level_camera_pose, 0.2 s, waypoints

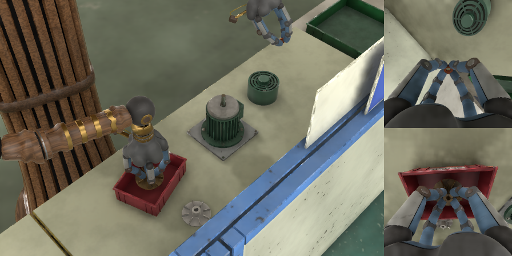R -170 1294 959, -1 100 0, 97 1 25, 19, tips 0 -18 179, 19 1 179, 0 20 179, -19 1 179. L 271 1115 1379, 48 80 -35, -70 60 40, 16, tips 0 18 178, 16 0 178, 0 -18 179, -19 0 178. Camera 1356, -2 75 66, 100 3 0
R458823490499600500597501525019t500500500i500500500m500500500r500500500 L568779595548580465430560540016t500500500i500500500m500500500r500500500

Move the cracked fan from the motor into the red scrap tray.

R458828490500600500597500525004t500527482i463501473m501462473r538499472 L568779595548580464430560540001t500475484i465500474m500538472r536500474
